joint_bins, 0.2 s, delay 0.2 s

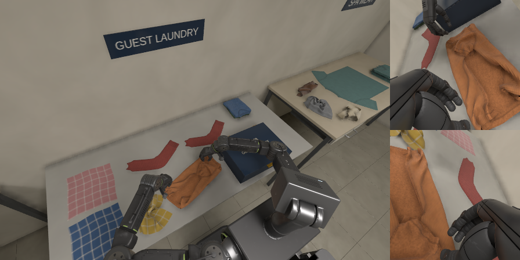R joints 66 38 -76 97 70 -60 3, 533 -73 118, -6 -7 -100, 58 81 -9, 19, tips 13 23 104, 18 55 105, 3 55 105, -10 56 102, -23 57 92. L joints 76 67 -81 112 93 -60 -20, 466 228 169, -6 12 -99, -46 88 14, 22, tips 13 -22 104, 18 -56 105, 3 -56 105, -11 -57 102, -23 -59 92. Torso joints 742. Base. Camera 86 314 1116, 54 -34 -77, -49 -87 5

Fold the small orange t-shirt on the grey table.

129 124 127 126 127 127 129 90 128 122 128 128 133 128 128 134 128 128 134 127 128 135 128 126 131 128 133 124 133 134 95 128 133 128 128 123 128 128 122 128 128 122 128 128 122 128 128 128 128 128
